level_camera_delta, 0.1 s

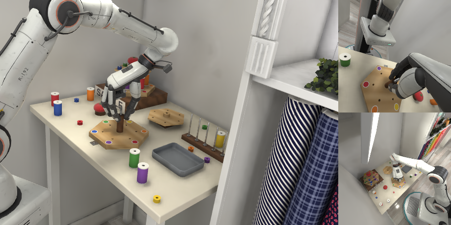R -110 502 1059, 0 100 0, -95 0 -32, 13, tips 22 48 176, 34 79 178, 9 84 178, -14 61 79, -31 60 72. Camera 587, 5 41 91, 99 -12 0

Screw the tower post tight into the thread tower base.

R500499501501495499501t500499500i500501500m499501500r499500500l501500500
